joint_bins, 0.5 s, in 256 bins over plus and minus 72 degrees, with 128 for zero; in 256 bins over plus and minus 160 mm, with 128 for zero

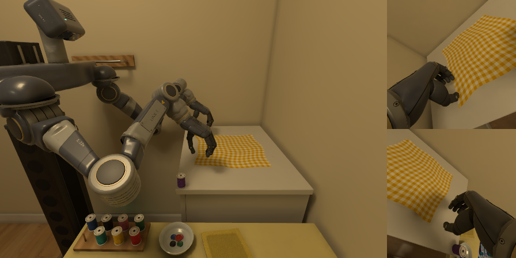R joints 24 74 -66 100 41 -101 62, 524 -76 182, -1 -1 -100, 100 -6 -1, 37, tips 15 20 125, 21 73 125, 4 73 125, -12 74 122, -27 76 109. L joints 28 46 -32 103 22 -103 15, 539 215 159, 0 0 -100, -100 2 0, 36, tips 15 -22 124, 21 -72 125, 4 -73 125, -12 -73 122, -27 -76 109. Torso joints 479. Camera 518 -667 516, -3 92 -39, 100 2 -2

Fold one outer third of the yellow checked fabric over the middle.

120 122 120 120 119 138 132 99 128 128 128 128 128 128 128 128 128 128 128 128 128 128 128 129 123 126 128 126 133 126 99 128 128 128 128 128 128 128 128 128 128 128 128 128 128 128 129
